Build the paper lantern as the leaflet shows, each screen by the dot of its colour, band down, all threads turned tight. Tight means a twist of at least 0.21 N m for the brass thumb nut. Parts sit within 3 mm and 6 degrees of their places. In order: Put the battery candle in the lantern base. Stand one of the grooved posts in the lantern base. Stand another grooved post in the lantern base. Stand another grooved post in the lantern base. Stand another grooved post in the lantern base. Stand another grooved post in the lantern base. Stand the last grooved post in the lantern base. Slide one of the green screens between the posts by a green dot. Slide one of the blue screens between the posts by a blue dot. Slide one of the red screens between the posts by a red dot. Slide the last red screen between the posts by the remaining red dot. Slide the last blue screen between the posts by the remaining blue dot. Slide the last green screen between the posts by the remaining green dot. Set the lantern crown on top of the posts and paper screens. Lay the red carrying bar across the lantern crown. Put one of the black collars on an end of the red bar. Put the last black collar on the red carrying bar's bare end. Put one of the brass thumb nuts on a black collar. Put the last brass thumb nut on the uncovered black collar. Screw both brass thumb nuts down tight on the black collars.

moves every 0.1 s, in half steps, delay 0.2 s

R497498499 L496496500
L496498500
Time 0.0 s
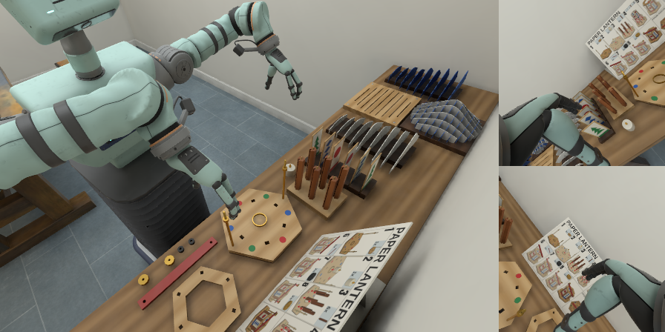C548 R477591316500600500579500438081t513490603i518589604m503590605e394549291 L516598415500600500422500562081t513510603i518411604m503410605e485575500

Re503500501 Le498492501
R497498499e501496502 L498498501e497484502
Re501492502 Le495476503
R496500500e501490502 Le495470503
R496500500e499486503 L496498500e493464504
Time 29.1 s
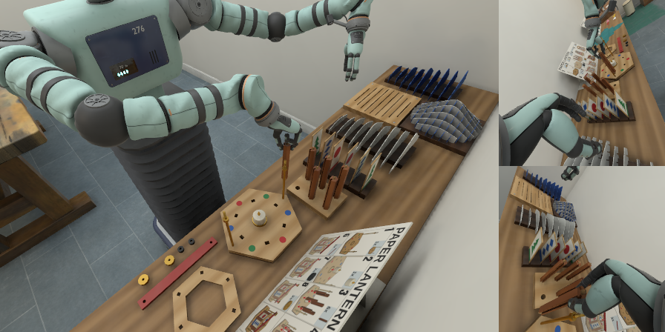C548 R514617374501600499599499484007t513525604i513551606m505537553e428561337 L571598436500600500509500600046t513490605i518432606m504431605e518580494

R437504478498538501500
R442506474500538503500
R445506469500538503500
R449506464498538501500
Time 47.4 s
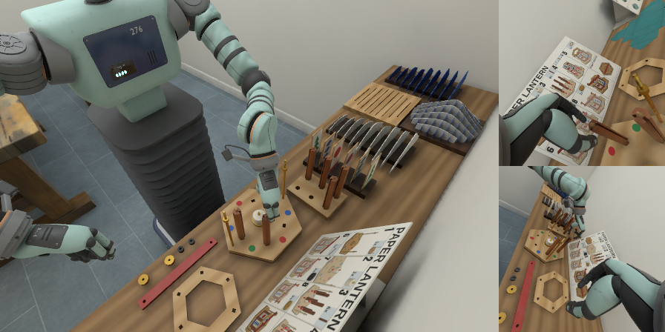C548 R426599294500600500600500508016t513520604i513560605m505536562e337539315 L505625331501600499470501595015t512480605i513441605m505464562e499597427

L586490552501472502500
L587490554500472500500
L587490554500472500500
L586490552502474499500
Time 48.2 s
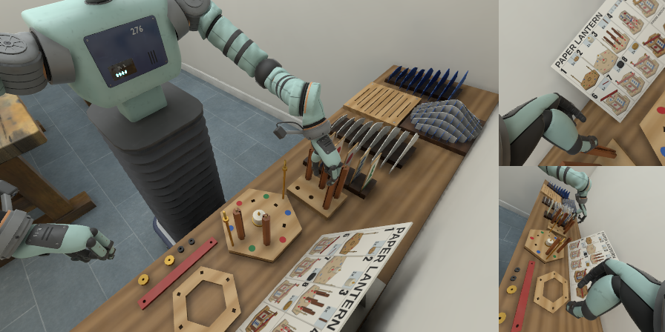C548 R426599294500600500600500508016t513520604i513560605m505536562e337539315 L540622351500600500437500578017t512481605i513440605m505464562e508596439

L518514514502494499500
hold
hold
hold
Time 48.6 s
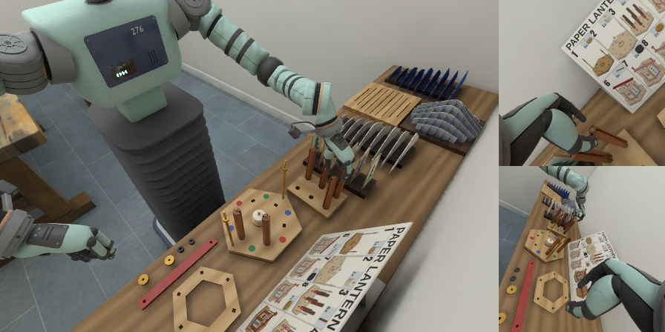C548 R427599294500600500600500508016t513520604i513560605m505536562e337539315 L547625356500600501431499572017t512481605i513440605m505464562e510596442

L497514502
L497530502498502501500
L498534501
L498530501
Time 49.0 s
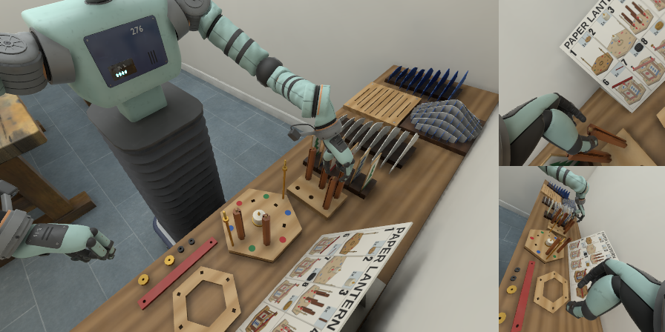C548 R426599294500600500600500508016t513520604i513560605m505536562e337539315 L547629356500600500431499573017t512481605i513440605m505464562e509597443

L500516503
hold
L500498503
Lt501497500i500503500
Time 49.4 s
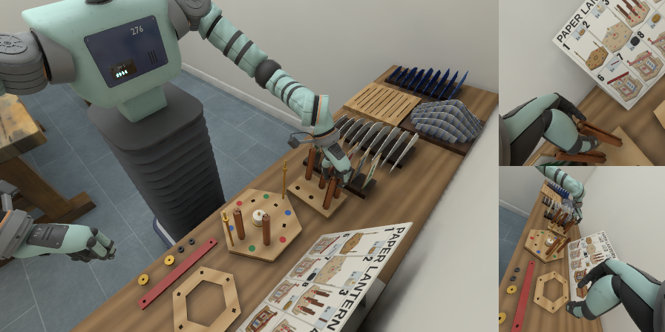C548 R426598294500600500600500508016t513520604i513560605m505536562e337539315 L547633355499600500431500573017t512481605i513440605m505464562e508598443

Lt501494500i500505500
Lt500495500
Lt500495500i500505500
Lt500496500i500505500
Lt500496500i500505500
Lt500499499i500502499
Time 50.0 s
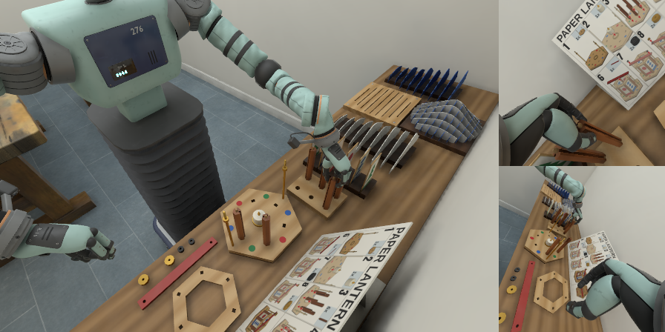C548 R427599294500600500600500508016t513520604i513560605m505536562e337539315 L547633355499600500431500573008t513476605i513446606m505464562e508598443

Lt500494498i501506498m500500499
Lt500492497i501508497m501500497
hold
Lt501492498m500500497
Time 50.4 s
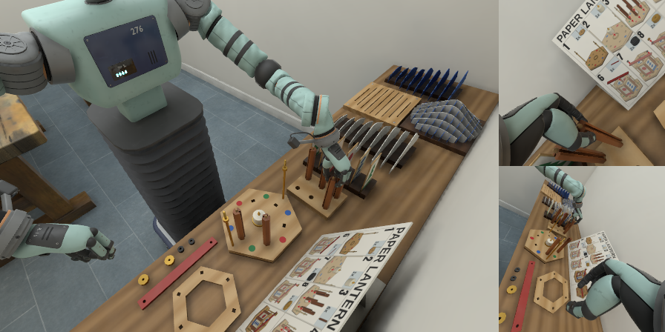C548 R427599294500600500600500508016t513520604i513560605m505536562e337539315 L547633355499600500431500573007t513475604i513447605m505464562e508598443

Lm500500497
hold
L500496503499506498500m500500497
L500498503500538500500
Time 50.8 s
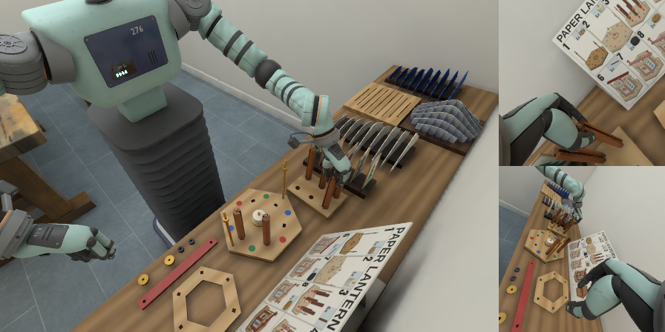C548 R427599294500600500600500508016t513520604i513560605m505536562e337539315 L547633355499600500431500573006t513475604i513448605m505463559e508598443

L498498504500574500500
L501496504500590500500m500500498
L502496503498592501500
L501496502498592501500
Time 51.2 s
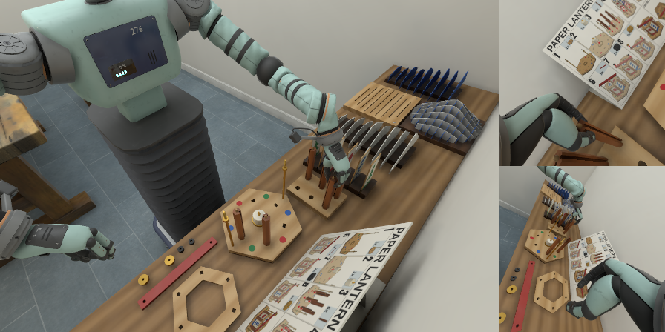C548 R426598294500600500600500508016t513520604i513560605m505536562e337539315 L547633356500600501462499593006t513474604i513448605m505463556e512594445

L498496501500586500500t500494499i501505499m500500499
L498496501499554498500t500498500i500502500m500499500
L498496501497520500500t500501500i500499500m500500501
L498496504i500499500
